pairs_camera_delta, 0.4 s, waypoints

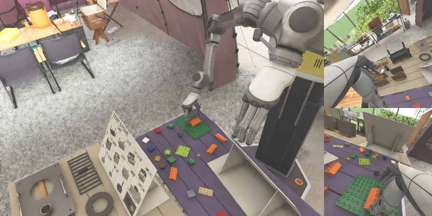R 183 59 1409, 24 87 42, -85 40 -35, 46, tips 12 8 134, 17 92 136, 7 47 71, -11 45 63. L 219 30 588, 8 74 67, 68 -53 51, 104, tips 9 10 133, 25 -112 135, 6 -113 135, -11 -113 131. Base. Camera 1057, -7 -74 -67

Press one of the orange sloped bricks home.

R: position x=-18 y=+15 z=-11 rotation rx=+12.4 ry=-5.7 rz=+5.1 grip=-1 thumb thumb_x=+0 thumb_y=+0 thumb_z=+0 index index_x=-1 index_y=+0 index_z=+0 middle middle_x=+0 middle_y=+0 middle_z=+9 ring ring_x=+0 ring_y=-2 ring_z=+8 | L: position x=-1 y=+0 z=+0 rotation rx=+0.1 ry=+0.0 rz=+0.0 | base forward=+0 left=+0 turn_left=+0.0
